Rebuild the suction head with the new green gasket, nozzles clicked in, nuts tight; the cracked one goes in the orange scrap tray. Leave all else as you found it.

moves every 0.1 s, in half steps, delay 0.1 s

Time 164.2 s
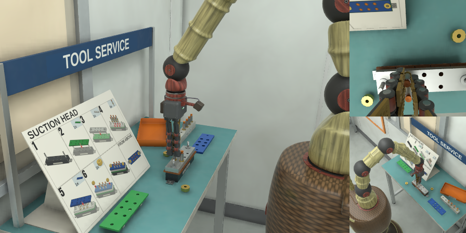C519 R498627527500600500535500594009e555476495

R502444501
R503442510
R507454530
R507470559500500500500
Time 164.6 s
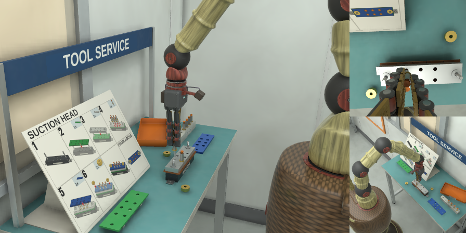C519 R498617528500600500534500594008e560472492

R511486592
R516500615
R517506626
R517508626
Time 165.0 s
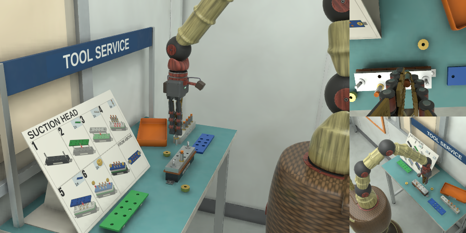C519 R500615548500600499534501594008e560473500

R518510627
R517512626
R517514626
R516516622
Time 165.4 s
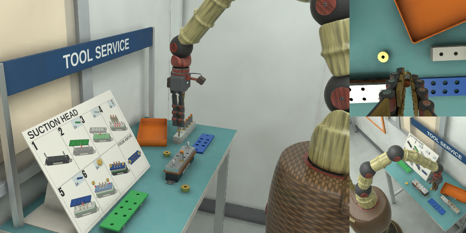C519 R503618574500600499535501594008e559480515

R514514615
R513516597
R509516568
R506514538
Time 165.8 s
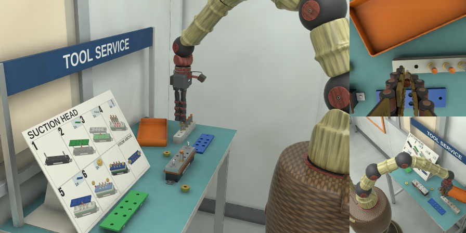C519 R506622597500600499535501594008e558490529

R502504513
hold
hold
hold
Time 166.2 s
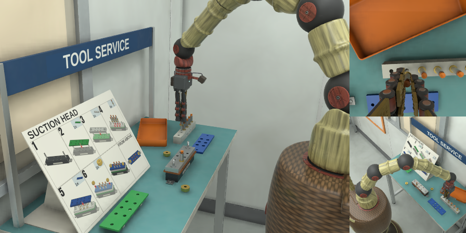C519 R506624601500600500534500594008e558493532

R501498498
hold
R499498496
hold
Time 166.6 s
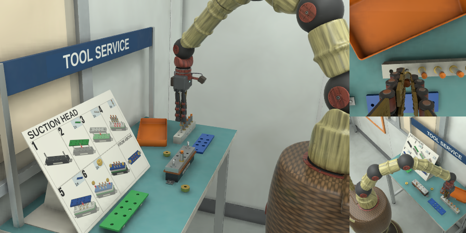C519 R506624601500600500534500594008e557493532

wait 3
R501496496
R501498496
R501500496
R501504496
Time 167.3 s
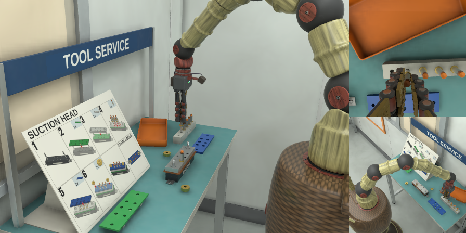C519 R506624600500600500534500594008e557493532

R501506498
R501508498
R501508498
R503508497
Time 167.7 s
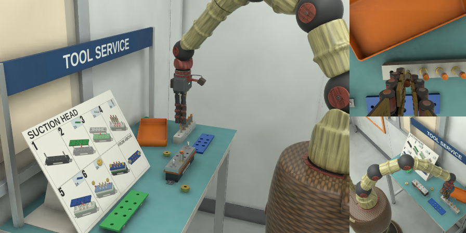C519 R506626600500600500534500594008e557494532

R501506496
R501506496
R501506496
R501506498
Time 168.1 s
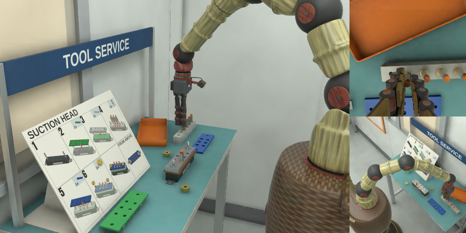C519 R506628600500600500534500594008e556495533

R501506498
R501508496
R501508496
R501506496
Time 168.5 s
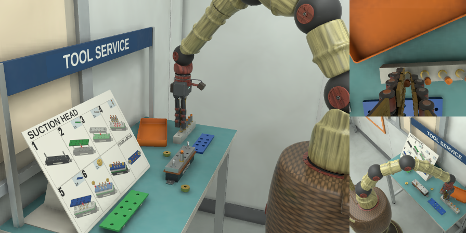C519 R506631600500600500534500594008e556497533

R501502498
hold
hold
R501498498500500500512
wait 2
